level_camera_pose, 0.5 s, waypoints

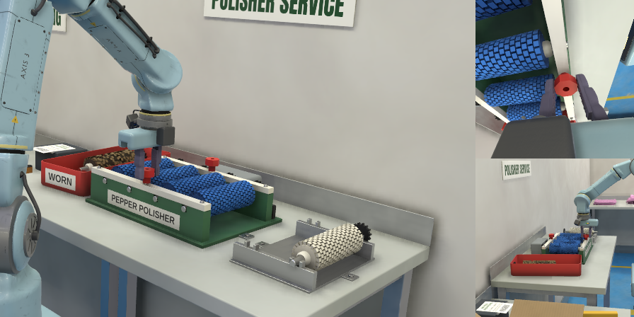R -149 304 1185, 1 100 0, -64 1 -77, 30. Camera 404, 2 22 98, 100 -7 0
R463576546501600500436501423030

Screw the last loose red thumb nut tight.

R463576543499600501401499517001
